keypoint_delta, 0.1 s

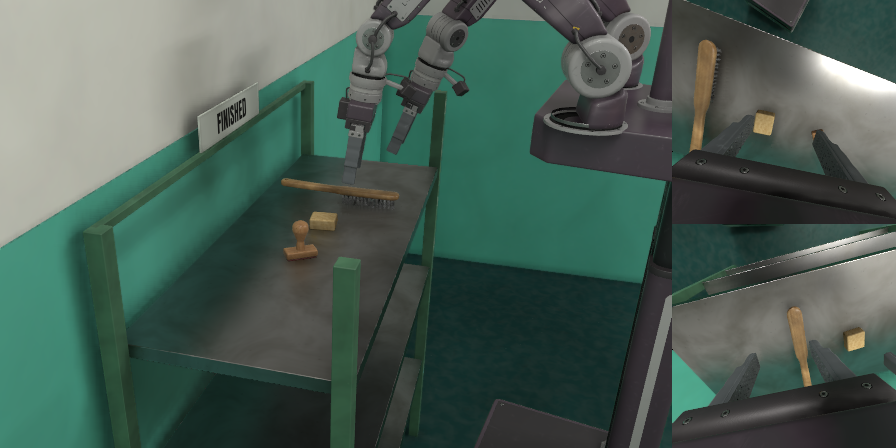R 144 451 1463, -34 94 9, -26 0 -97, 74. L 40 451 1278, -13 99 2, -15 0 -99, 88. Camera 600, 1 41 91, 100 -2 0

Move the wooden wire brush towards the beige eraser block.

done
